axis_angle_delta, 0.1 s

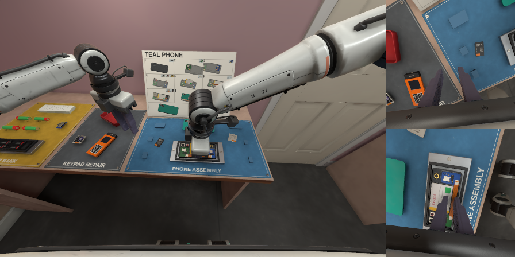R 414 -22 37, 16 -1 -99, -99 4 -16, 15. L 490 251 89, 0 0 -100, -38 -93 0, 36. Base. Head 0 48. Camera 149 0 472, 67 0 -74, 0 -100 0

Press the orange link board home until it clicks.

right position: 0.0 0.0 0.1; rotation: 0.11 -0.99 -0.08 0.8
left position: 0.0 0.0 0.0
base: 0.0 0.0 0.0
